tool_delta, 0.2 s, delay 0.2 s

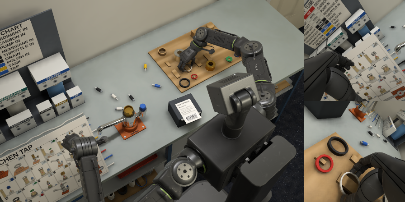R 186 1575 1247, 0 100 0, -84 0 -54, 43, tips 13 10 105, 20 65 105, 6 66 105, -8 34 50, -18 33 45. L -260 1296 642, 0 100 0, 65 0 -76, 81, tips 13 10 103, 18 -89 104, 3 -90 105, -11 -90 102, -24 -88 86. Base. Camera 1597, 0 83 55, 100 -1 0

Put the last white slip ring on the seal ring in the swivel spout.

R508528459500500511485t500509500i499495500m500496499r500500499l500500499 L500500500500500500500 B500500500
